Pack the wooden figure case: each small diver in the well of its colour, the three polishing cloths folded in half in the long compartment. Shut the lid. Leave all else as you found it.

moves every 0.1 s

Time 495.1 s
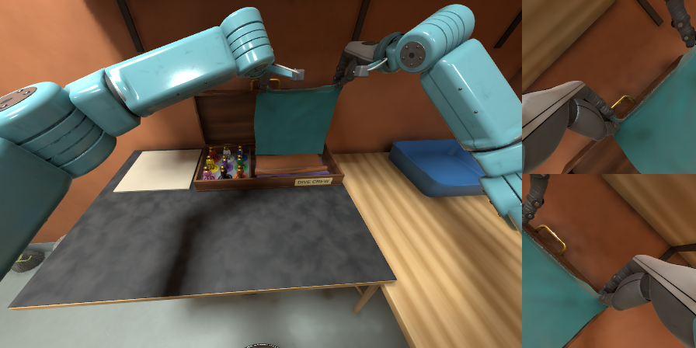C543 R554537383490585552483447583000t515542624i521549625m504550625e603551292 L503538379504585553493553415000t515461624i520449625m505450623e436528299 E497543

R499504502499500500500 L499506502
R500504502 L499506502499500500500
R500504502499500500500 L499506502
R500503501 L499504501499500500500
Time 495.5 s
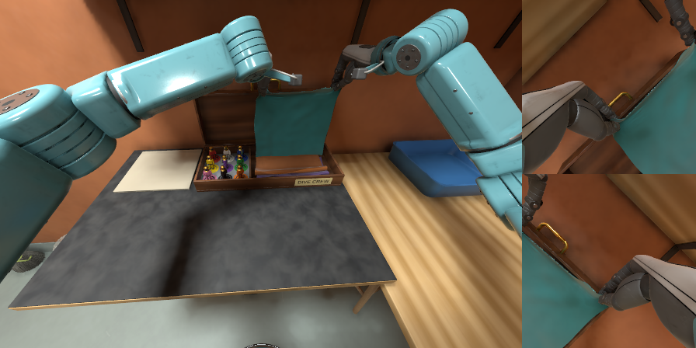C543 R554539383489585551483448584000t515542624i521549625m504550625e602551292 L502541380504585552493552415000t515461624i520449625m505450623e436529299 E497543

L499503501
R500501500
hold
hold
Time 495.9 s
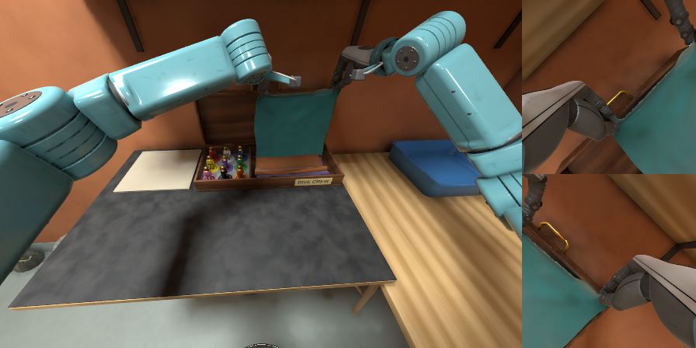C543 R554539384489585551483448584000t515542624i521549625m504550625e602551293 L502542380504586551493551415000t515461624i520449625m505450623e436530299 E497543

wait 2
R500502499 L500502499
R500505498499500499500 L500505498
R500509496 L500509496499500500500
R500513494498500500500 L500512494498500500500
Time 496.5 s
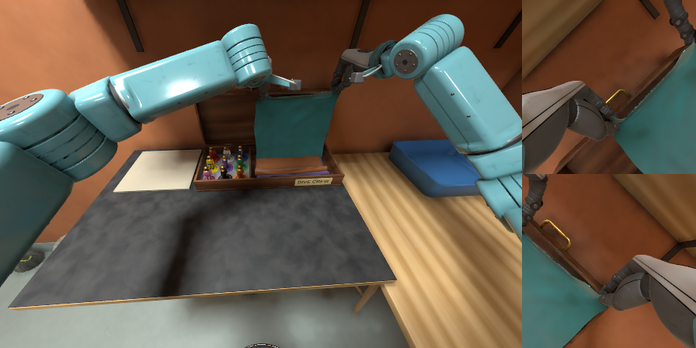C543 R554541383490586550483449584000t515542624i521549625m504550625e603552292 L502544379504586551493551414000t515461624i520449625m505450623e435531299 E497543

R501515492498500500500 L500515492497500501500
R501515491497500499500 L500516491497500501500
R501515490497500499500 L501515490497500500500
R501515490497500499500 L501515490497500500500
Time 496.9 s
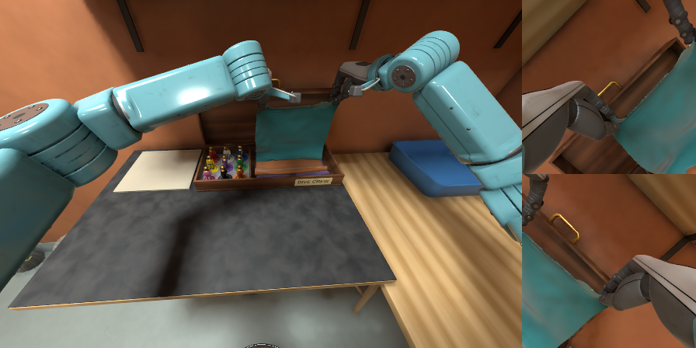C543 R554548379491588547482452586000t515542624i521549625m504550625e605555290 L503550376504588548493548412000t515461624i520449625m505450623e434534299 E497543

R501515489497500500500 L501515489497500500500
R500514489496500500500 L500515489496500501500e496502500
R501514488496500499500e507501494 L500514488496500501500
R501514488496500499500 L500513488496500500500
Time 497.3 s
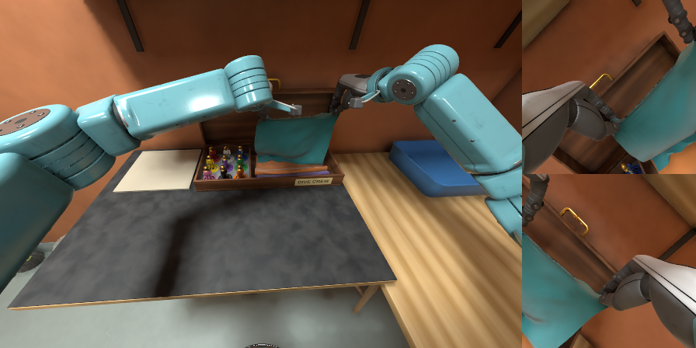C543 R554554374491590543482457588000t515542624i521549625m504550625e608557287 L503556371503590543493543410000t515461624i520449625m505450623e432535299 E497543

R501513487496500499500 L501513487496500500500
R501513487495500499500 L501513487495500500500
R500513487495500499500 L501513487495500501500
R501512486495500499500 L501512487495500501500
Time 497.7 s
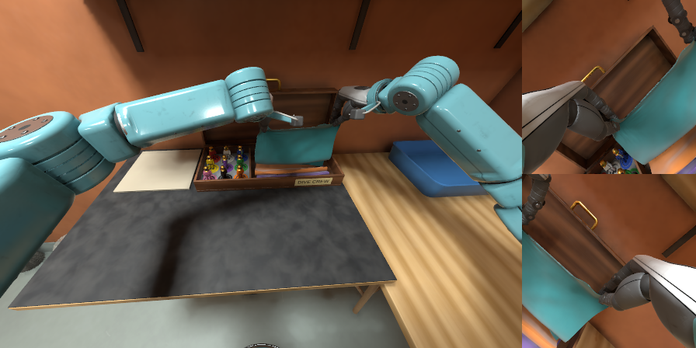C543 R555560368493593537482462591000t515542624i521549625m504550625e610558285 L503562365503593537493538408000t515461624i520449625m505450623e431537299 E497543

R501511486495500499500 L500511486495500501500
R501510486495500499500 L500510485495500500500
R500510487495500499500 L500510486495500500500
R501508487496500499500 L501509488495500500500
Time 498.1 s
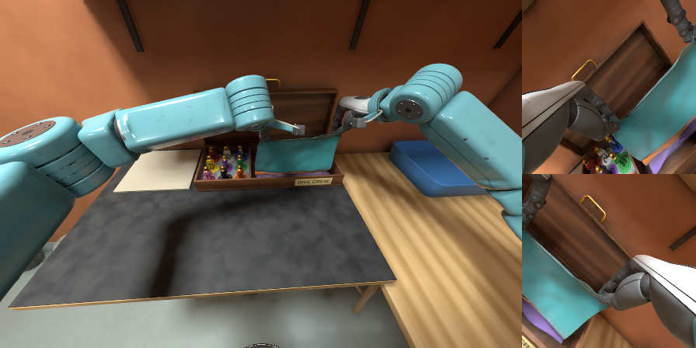C543 R555564362494595530481469593000t515542624i521549625m504550625e612559283 L503567359503595531492531405000t515461624i520449625m505450623e430539299 E497543

R501506490497500499500 L500506491
R501504494498500499500 L500503493498500501500
R500502497 L500502497
R500501499499500500500 L500501499
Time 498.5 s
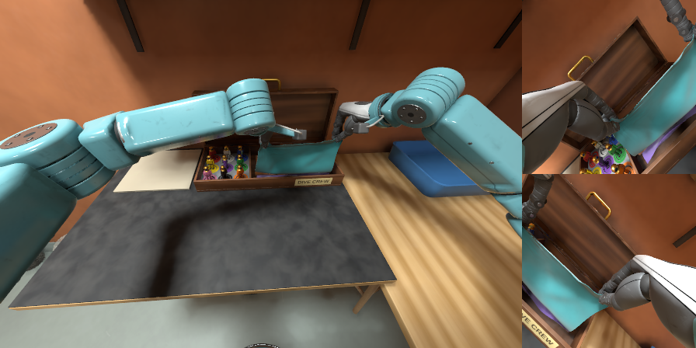C543 R555566359495596528481472594000t515542624i521549625m504550625e613559282 L504568356502596528492528404000t515461624i520449625m505450623e430540299 E497543

hold
hold
hold
hold
R500501502 L500501502
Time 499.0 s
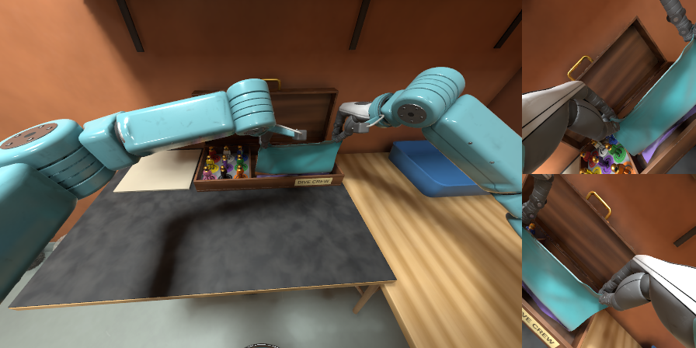C543 R555566359495596527481472594000t515542624i521549625m504550625e613559282 L504569356502596528492528404000t515461624i520449625m505450623e430540299 E497543

R500503505 L500503504499500500500
R499507508499500500500 L499507507
R499510511 L499509510499500500500
R499512512499500499500 L499511512499500500500
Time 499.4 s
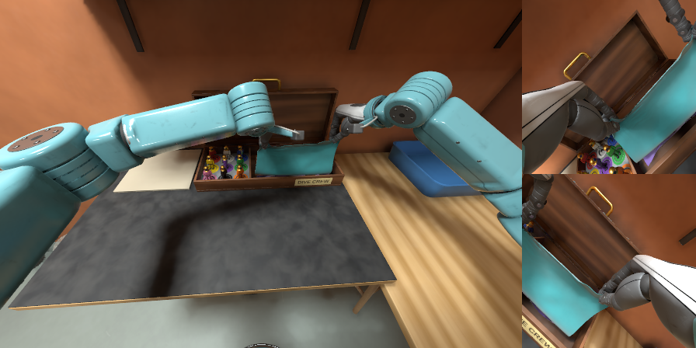C543 R555569363495596526481473595000t515542624i521549625m504550625e612560283 L503571359502596526492526404000t515461624i520449625m505450623e431541299 E497543

R500513513498500499500 L499512512498500500500
R499513513 L498512512e502502500
R499514513498500500500 L498513512499500500500
R499514513 L499513511498500500500
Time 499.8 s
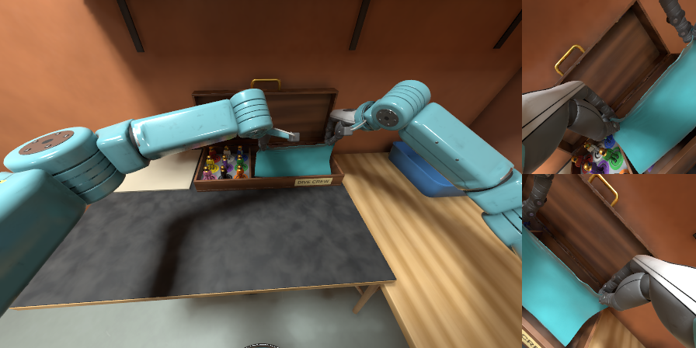C543 R554575368495597523481476595000t515542624i522550625m504550625e609562285 L503577364502597524492524403000t515461624i520449625m505450623e432543300 E497543

R499515513498500499500 L499514511
R499515512498500499500 L499513511498500500500
R499514511498500499500 L499514511498500500500
R500515510 L499514510498500500500
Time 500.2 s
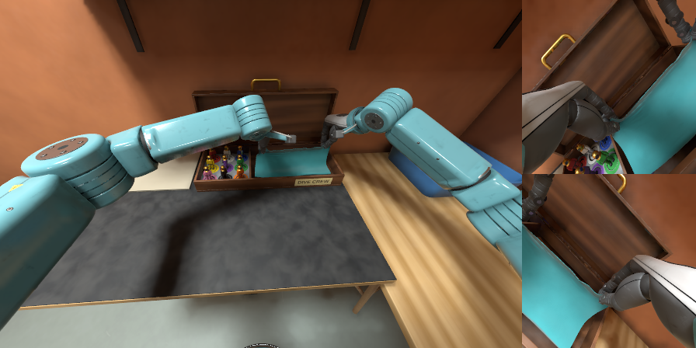C543 R554581373496598520481479596000t515542624i522550625m504550625e605564287 L503583369502598521492521402000t515461624i520449625m505450623e435545300 E497543

R499517510498500500500 L499515509498500500500
R499518508498500500500 L498515508
R499518507498500499500 L499516507498500500500
R500518506 L499516506
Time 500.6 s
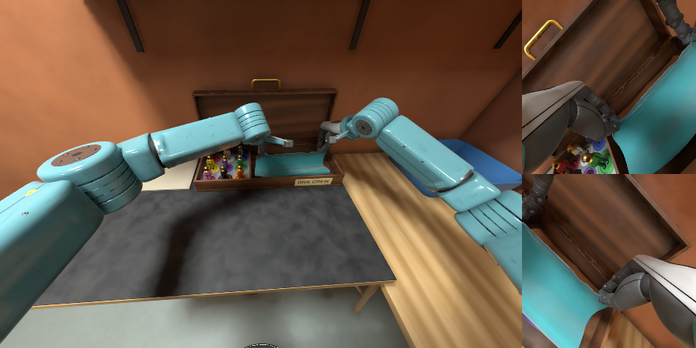C543 R553589376497598517480482596000t515542624i522550625m504550625e603566288 L502589372502598518492518402000t515461624i520449625m505450623e437549299 E497543

R500517506499500500500 L500516505498500501500
R500517505499500500500 L499515504
R500515503499500500500 L499514503499500500500
R500512502499500499500 L499511502
